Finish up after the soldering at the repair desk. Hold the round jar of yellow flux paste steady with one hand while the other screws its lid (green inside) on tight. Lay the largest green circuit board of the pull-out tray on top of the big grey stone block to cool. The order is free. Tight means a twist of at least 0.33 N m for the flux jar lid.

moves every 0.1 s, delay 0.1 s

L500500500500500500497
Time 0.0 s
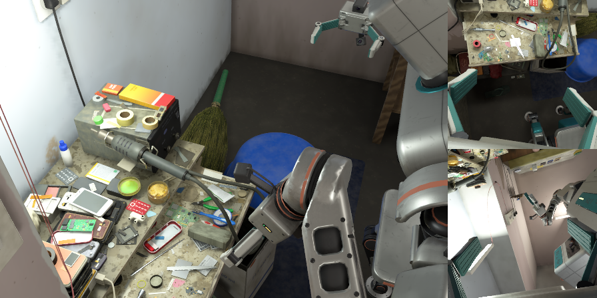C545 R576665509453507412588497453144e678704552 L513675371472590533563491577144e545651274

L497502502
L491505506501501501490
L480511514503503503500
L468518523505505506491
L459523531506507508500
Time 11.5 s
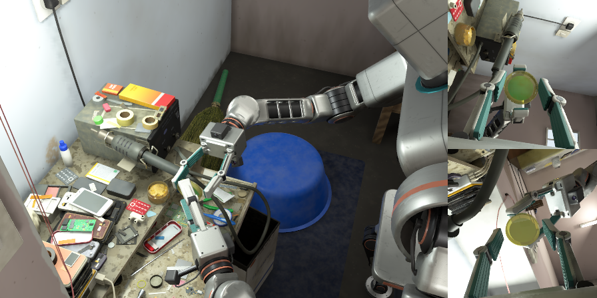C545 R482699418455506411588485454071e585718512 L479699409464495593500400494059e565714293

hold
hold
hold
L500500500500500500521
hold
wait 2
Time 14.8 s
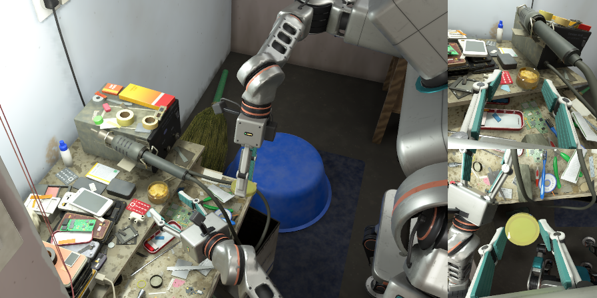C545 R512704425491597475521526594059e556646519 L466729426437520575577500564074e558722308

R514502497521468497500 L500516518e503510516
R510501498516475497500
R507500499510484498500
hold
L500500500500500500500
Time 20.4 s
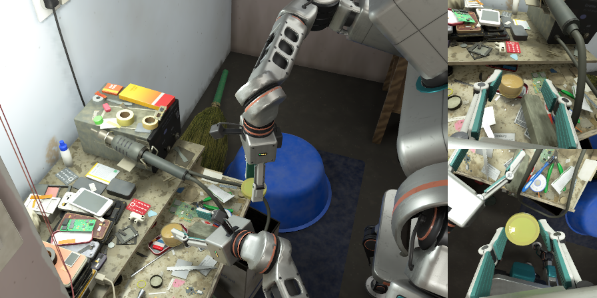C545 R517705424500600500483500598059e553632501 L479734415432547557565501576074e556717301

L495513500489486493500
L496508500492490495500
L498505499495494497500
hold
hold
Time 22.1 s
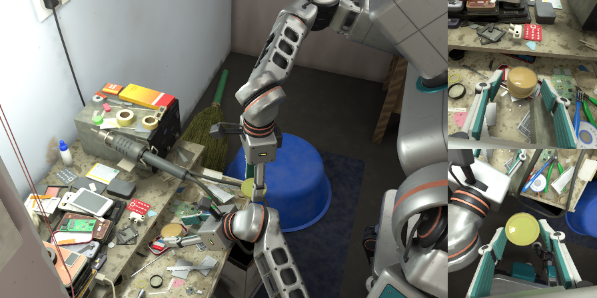C545 R517705424500600500483500598059e553632501 L471745418428560535549508587069e553726321

L491510505
L493506503
hold
hold
L500501500
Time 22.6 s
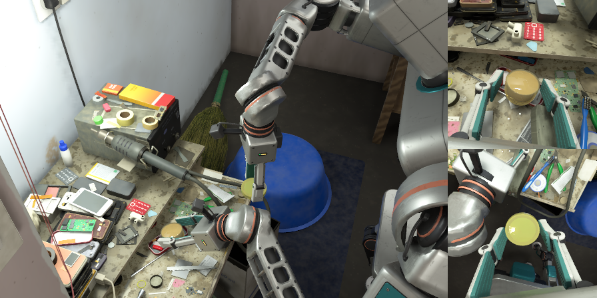C545 R517705424500600500483501598059e553632501 L467748420428560535549508587069e552726323

L500501500499500500476
hold
hold
hold
hold
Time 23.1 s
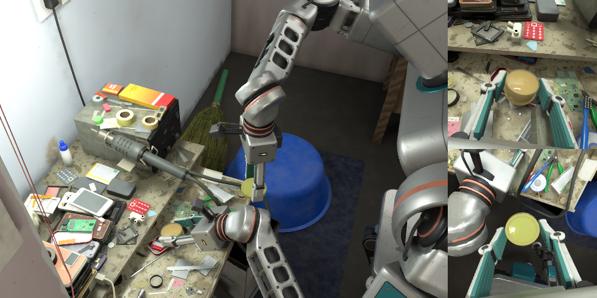C545 R517705424500600500483501598059e553632501 L467749420428560534549509587057e551726324

hold
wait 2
L500496500
L501491499
L502481497
L505474494
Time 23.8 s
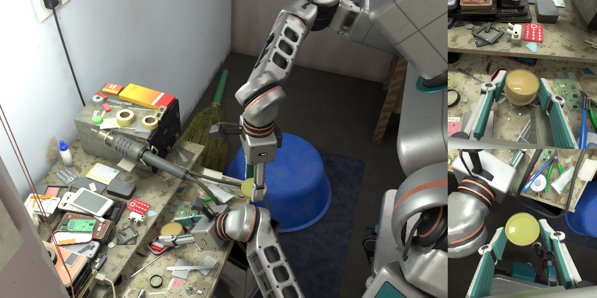C545 R517705424500600500483501598059e553632501 L468747420428560534549509587057e551726324

L512468489501500500500
L518467483502500499500
L523470480509498498500e515499478
L524475481517496495500e524500474
L524482484528492492500
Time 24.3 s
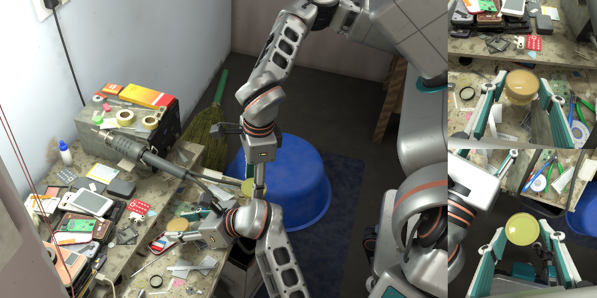C545 R517705424500600499483501598059e553632501 L474735414428559537548504588057e552725319

L522486486536490490500
L522491488542489487500
L521492490544490485500e556502471
L522492492545491483500
L522491493544492482500
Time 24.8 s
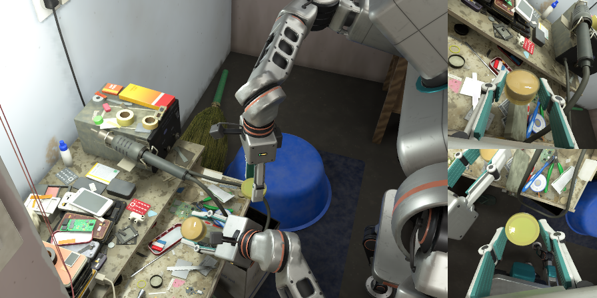C545 R517705424500600499483501598059e553632501 L483730409432547556532450580057e569725306

L522492495544494480500
L521492496543496478500e539491482
L521493498542498476500e528487479
L521493500542500474500e516482476
L522494502541503473500e500474468
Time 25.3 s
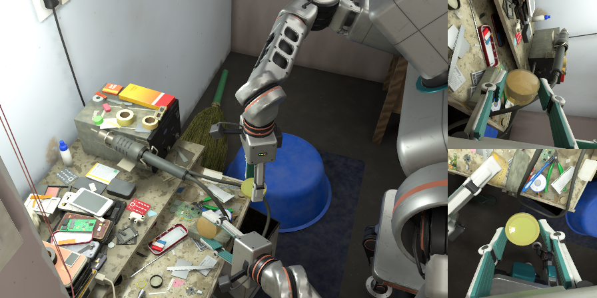C545 R517705424500600499483501598059e553632501 L492727407439526575504407536057e588723298

L521494504540505472500e479463461
L521493506538506471500e452448455
L519494506536507470500e432439459
L518497505534509468500e428443471
L519497506533512468500e436455485
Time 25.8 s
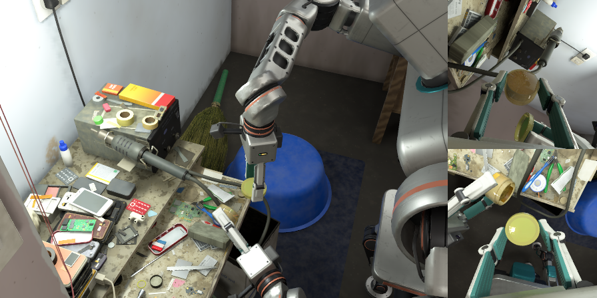C545 R517705424500600500483500598059e553632501 L501724410450503587464408483057e579708283

L522496509532516467500e448472499
L522495512531517467500e459487508
L522496514528519468500e468497513
L520497515526519469500e474505517
L518498516522519472500
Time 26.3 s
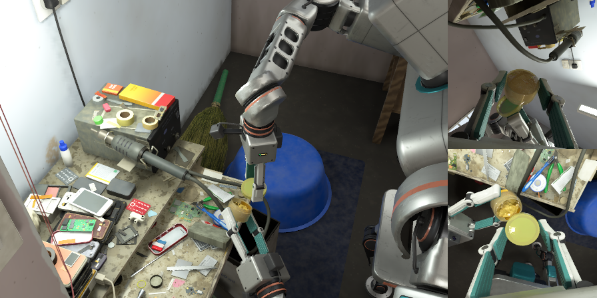C545 R517705424500600500483500598059e553632501 L509723414467482593423448462057e558697282

L517499516520519473500
L516499515518518475500
L514499514516517477500
L512499511512514482500
L508499508509510487500
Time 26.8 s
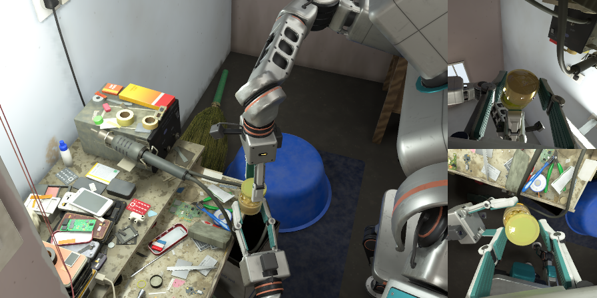C545 R517705424500600500483500598059e553632501 L516722420481466592403490476057e550701289

L505499505505506493500
hold
hold
hold
R501502499500505503500
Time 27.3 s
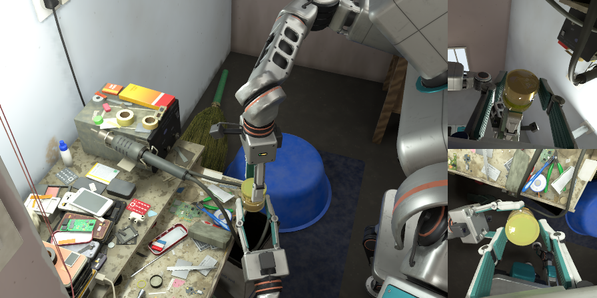C545 R517705424500600500483501598059e553632501 L518722422484462591401500483057e548704293

R503504499500510506500
R504506498500514509500
R504507499500514510500
R504507499500510510500
R503506500500506508500
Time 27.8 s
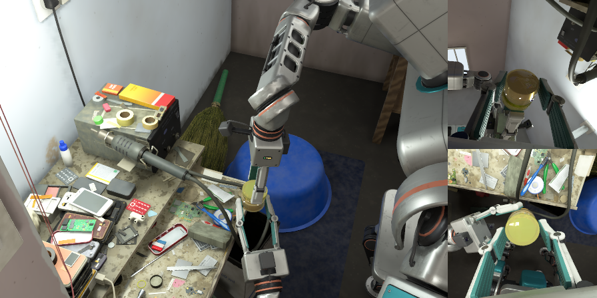C545 R518707424491600500497499600059e553632502 L518722422484462591401500483057e548703293

R501504500500502506500
R498502500
hold
R497500500500500499500
R497501500500500496500
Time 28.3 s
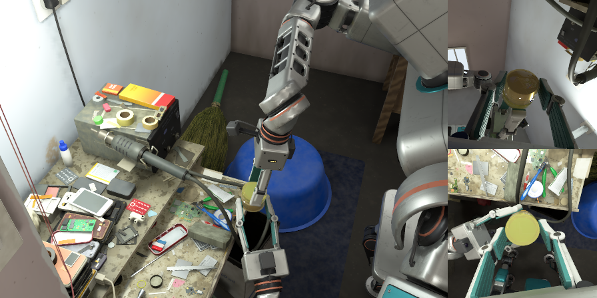C545 R518709424484599501501499600059e553633503 L518722422484462591401500483057e548703293

R497502500500500493500
R498503500500500492500
R498503500500500492500 L500500500
R498503500500500492500
R498504500500500493500
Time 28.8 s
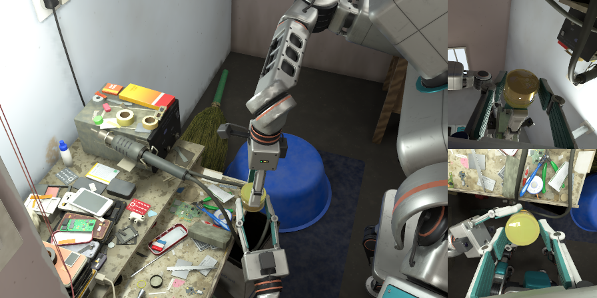C545 R517709424494600501500499600059e552634502 L518722422484462591401500483057e548704293

R499504500500500495500
R501503500
R501502500
R501502500500502500500
R501502500500508500500
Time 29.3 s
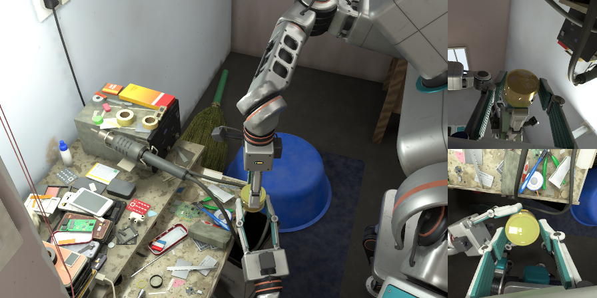C545 R517710424499600500501500600059e552635500 L518722422484462591401500483057e548704293

R500501500500515500500
R500501500500521500500
R500501500500523499500
R500501500500521500500
R500501500500517500500
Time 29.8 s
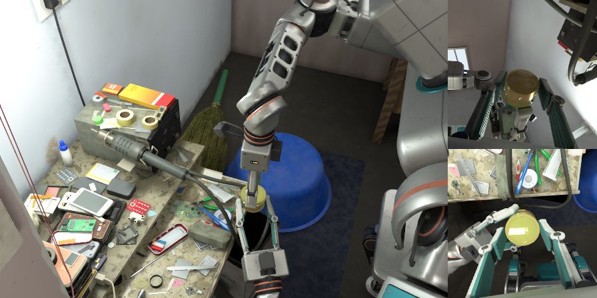C545 R517710424499600500523500597059e552636500 L518723422485462591401500483057e548703293

R501498500
R501496500
R501496500500502500500
hold
R500498500
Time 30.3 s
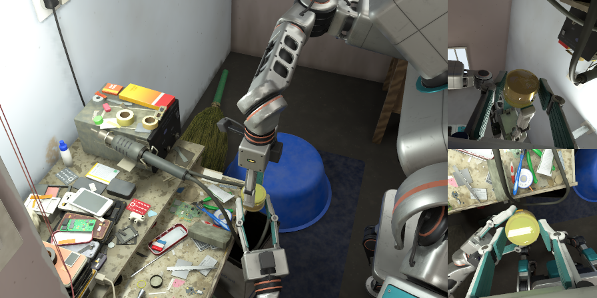C545 R517710424499600501534500594059e552636500 L518722422485462591401500483057e548703293

R500498500
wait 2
R500500500
R500502500500502499500
R500502500500513499500
R501501500500526500500
R501500500500543500500e499511502
R501500500500554500500
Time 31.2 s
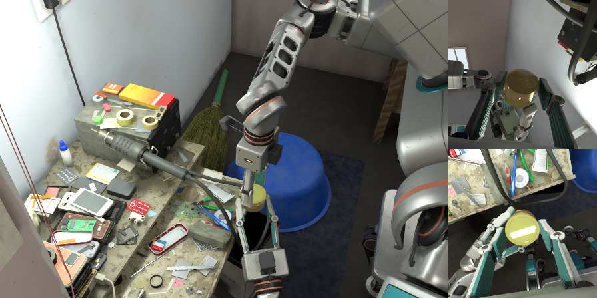C545 R517710424499600501550500587059e552637500 L518722422485462591401500483057e548703293

R500501500499562500500
R500500500499564500500
R500500500500565501500
R500500500500565500500e499516501
R500500500500566500500
